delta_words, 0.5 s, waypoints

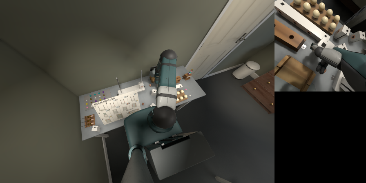R 226 932 650, -10 80 59, 13 60 -79, 0, tips 80 71 76, 20 39 113, 5 40 110. Base. Head -18 62. Camera 1028, 0 88 47, 100 0 0

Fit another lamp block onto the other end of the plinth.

R left 37 up 63 near 7 tipaway 1 ccw 6 open 1t475513497i500498499m500500500 B500500500
